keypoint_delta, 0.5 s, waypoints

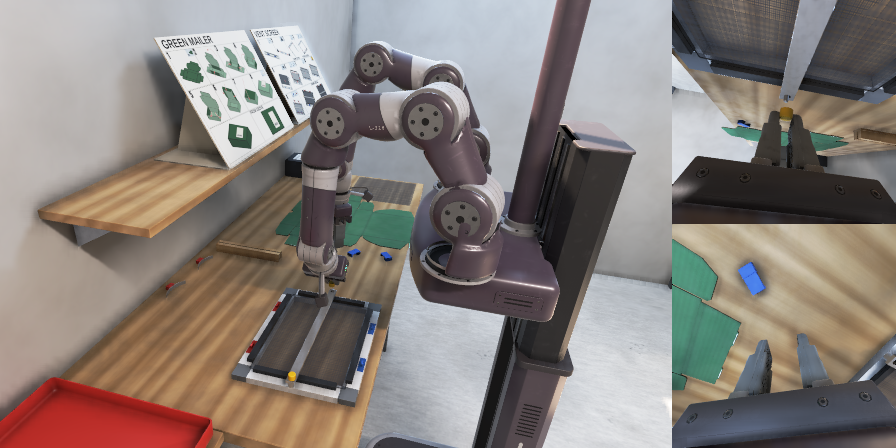R 23 602 1129, 0 100 0, 42 0 -91, 33. L 17 610 945, 18 74 65, -97 1 25, 13. Base. Camera 681, 2 44 90, 100 -4 0

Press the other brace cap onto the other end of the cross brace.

R500500499498500506502501498 L497508505512502494487503501 B500500500
